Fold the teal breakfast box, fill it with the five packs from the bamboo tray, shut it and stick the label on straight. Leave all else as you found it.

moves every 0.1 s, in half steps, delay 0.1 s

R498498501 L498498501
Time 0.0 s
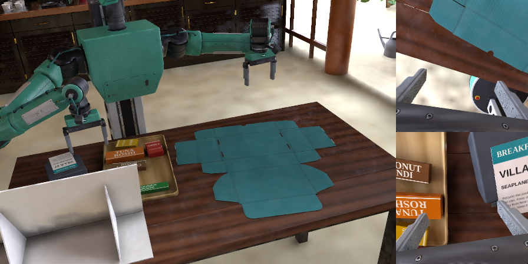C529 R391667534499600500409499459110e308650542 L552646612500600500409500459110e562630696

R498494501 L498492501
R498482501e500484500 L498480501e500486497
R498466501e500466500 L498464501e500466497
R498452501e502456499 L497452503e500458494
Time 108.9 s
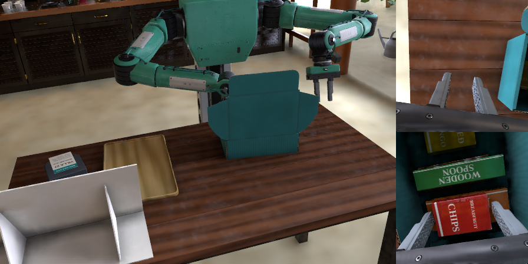C529 R526679559521598502509500400093e426613582 L607653573503594466400500490035e667606661

hold
hold
hold
R498448502 L487480492496530503500
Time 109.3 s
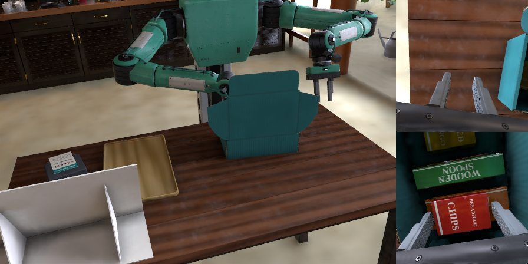C529 R526679559521598502509500400093e426613583 L607653573503594466400500490035e667606661

R496396503500500500493 L475462484493562505500
R484374500 L471454482491574507500
R467382499500500500480e472444504 L471456484489576508500
R444390492e455446513 L471456482489576508500e502498500
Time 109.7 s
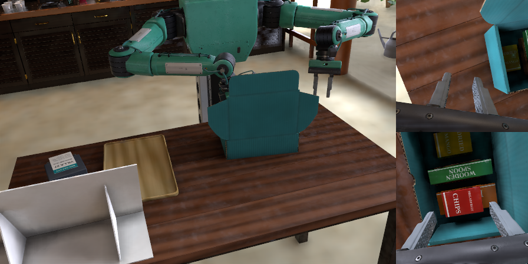C529 R524659559521598501509500400076e424605582 L602646570484592464406496533035e668605662

R427402489500500498480e443454521 L471454482491574507500e493496483
R417408489 L469454485491576507500e485498468
R418410482502500498487 L471456484491576507497
R431422458 L475464486491576507500
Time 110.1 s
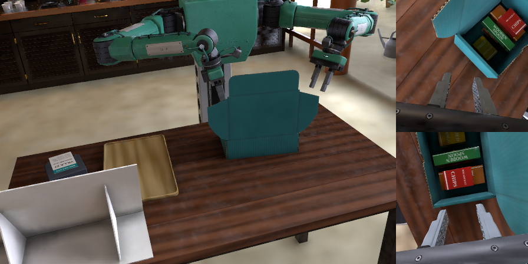C529 R509638556522597501509499400036e411594587 L596637566460588474439496579033e667604659

R448434429 L479466479489574508500
R475460403 L484466462491562507500
R498486395 L489468439495546505500
R505500430 L496478410496526501500e438482414
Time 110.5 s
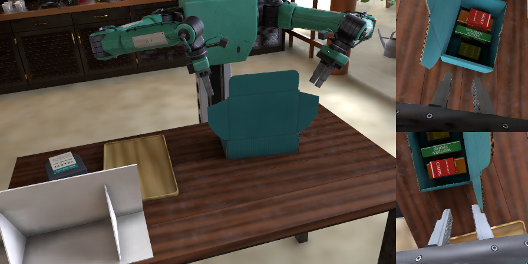C529 R500626540523597502509500400033e409590588 L592630559447584492484499599032e661606648

R503500477 L502490396
L502494433
L501498478
R501498504498500500500
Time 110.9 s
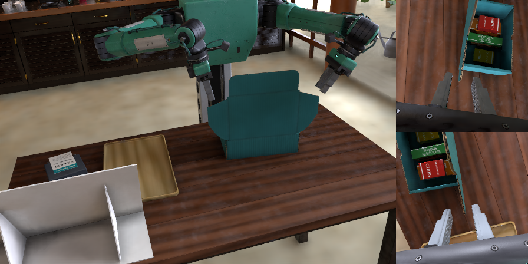C529 R500626534523597502509500400033e414590586 L592628542446584496492500600032e649603632

hold
hold
hold
R500500502 L498498502
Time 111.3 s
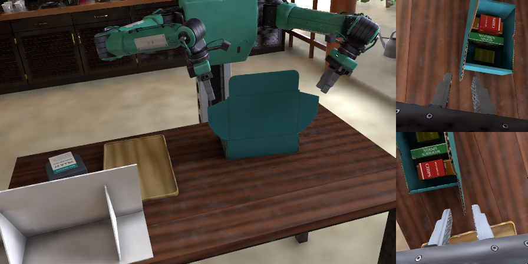C529 R500626534522597502509500400033e414590586 L593628542446584495491500600032e648603632

R500500502
hold
hold
R503522504500500500494e506504497 L486518502500500500494
R507544503500500500490 L474538502500500500490
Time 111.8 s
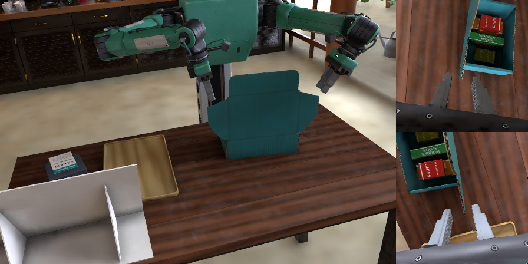C529 R500627534523597502509500400033e414590586 L592628542446584495491501600032e649603632

R509548503 L472544500
R509538503 L476534500
R505520503 L484518502
R501506504500500500478 L494504503500500500478
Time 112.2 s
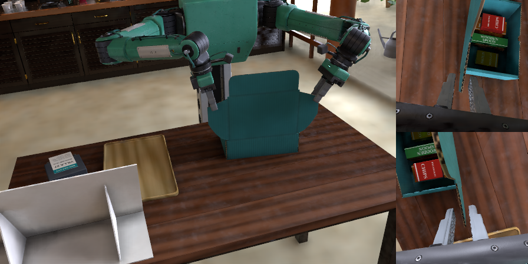C529 R502637534522597502509500400023e414593585 L587637541446584495491500600022e647607631

R500498502
hold
hold
R501498504498504500500 L501498504498496500500
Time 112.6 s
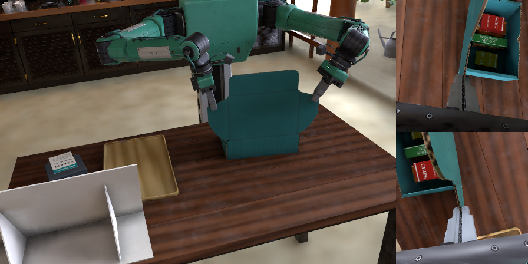C529 R502637534522597502509500400002e415594585 L587637542446584495491500600002e647608631

R500498512498524498500 L498498512498476500500
R499498520500546498500 L495498521498454500500e536498539
R502498526500562498500 L490498530500440502500
R506498527500572498500 L487498530500430502500
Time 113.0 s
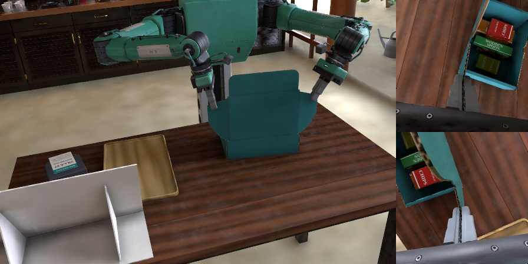C529 R502637536522597496486499401002e412594586 L586637544449584482468501595002e652607636

R511498529502576500500e496488503 L480498529500424502500
R514498528502578500500e510484496 L476498528500422502500
R516498526500578500500e515484494 L474500526500426502500
R518500526498576498500 L471500525498428500500
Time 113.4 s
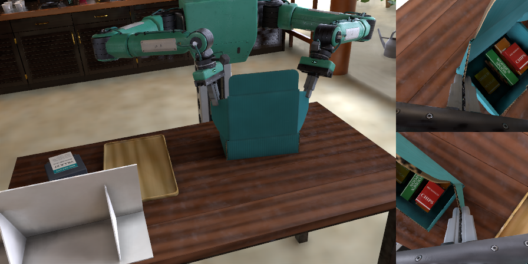C529 R505637542517597484435499424002e410591587 L582637550466583456422501562002e659606645

R520500525495572497500 L469502523494428501500
R522502525493570495500 L469504521492430503500
R522504523491566493500 L469504519490436504500
R520506523489560492500 L471508519486442504500e465510457
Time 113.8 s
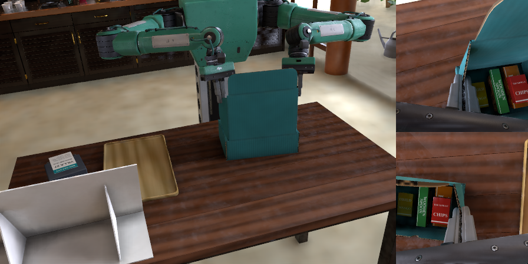C529 R510638547508596472405498468002e415589585 L576638555493580441401502514002e656604641

R515512530480548491500 L475514524479452505500
R510518539470536490500e511506494 L481522531468466503500
R503528544460520492500e500510498 L488530540460482500500
R497536549454506493500e502518500 L493538546455494499500
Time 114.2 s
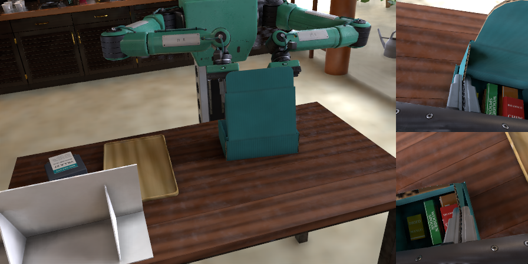C529 R513641553502588452400502500002e420589584 L571641560512566426402498482002e651608635

R495544547451500496500 L497546545451500497500
R495548543449500496500 L498550541449500496500
R495548535451498497500 L499552535453502495500e504568536
R494544529457494499500 L500548528458506492500e501552532
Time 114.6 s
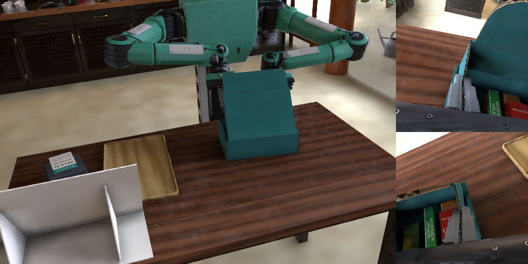C529 R512650563504563422400506499002e421596583 L571651569514533407402494483002e652623641

R497526519476496500500 L501530518475504496500
hold
hold
hold
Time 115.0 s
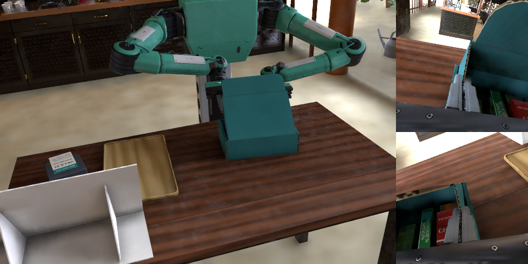C529 R511655566506550413400505496002e425602582 L571656572513517402401495486002e652631646

hold
L500502502
R498498500500498500522
R496498501
R495488517
R495472545502498500500
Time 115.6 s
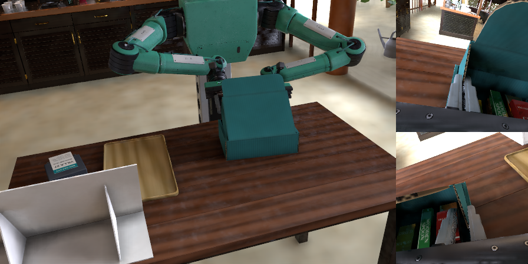C529 R511655565507550413400505495024e425602582 L571656572513516402401495486002e652631646

R492464554507486509500e492472503
R487468536518468524500e458440515 Le500498500
R483470519526454534500e432420529
R478470514529450540500
